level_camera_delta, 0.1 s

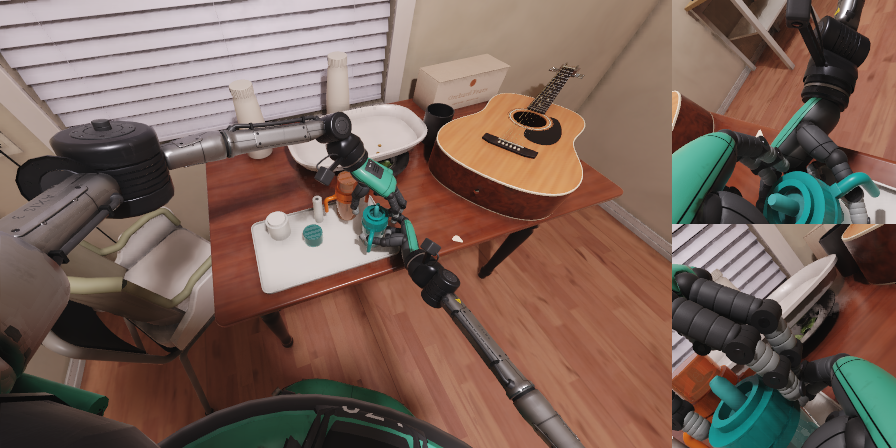R 82 535 404, -85 24 47, 49 0 87, 68, tips 17 4 124, 24 86 125, 6 87 125, -10 41 59, -22 40 54. L 83 483 403, 1 100 1, -95 1 30, 74, tips 22 -4 124, 23 -95 125, 5 -91 126, -10 -42 59, -22 -40 54. Base. Head 12 48. Camera 1331, -1 80 61, 100 2 0

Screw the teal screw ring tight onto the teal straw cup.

R504500498500500500501t498501500i500502500m500502500r500499505l501498503 L500494500500498500499t494500500i500502500m501501499r500502503l500500501 B500500500
